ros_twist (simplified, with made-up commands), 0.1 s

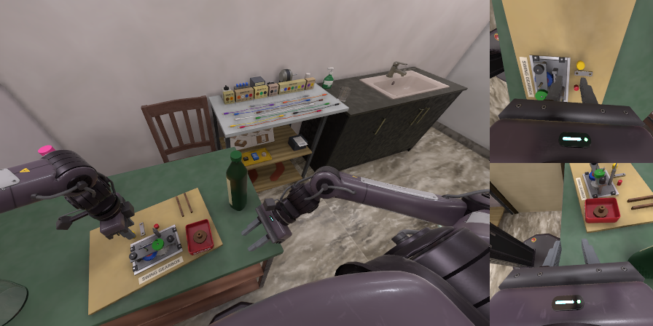R 321 -131 91, 1 77 -64, 100 -1 0, 40. L 495 197 97, 0 0 -100, 100 6 0, 34. Base. Camera 128 -32 666, 62 -27 -73, -40 -92 0

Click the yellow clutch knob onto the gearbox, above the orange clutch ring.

right_twist: {linear: {x: 0.000, y: 0.000, z: 0.000}, angular: {x: 0.00, y: 0.00, z: 0.00}}
right_gripper: {position: 0.040}
left_twist: {linear: {x: 0.051, y: 0.055, z: -0.094}, angular: {x: 0.00, y: 0.00, z: 0.00}}
left_gripper: {position: 0.034}
cmd_vel: {linear: {x: 0.000, y: 0.000}, angular: {z: 0.00}}
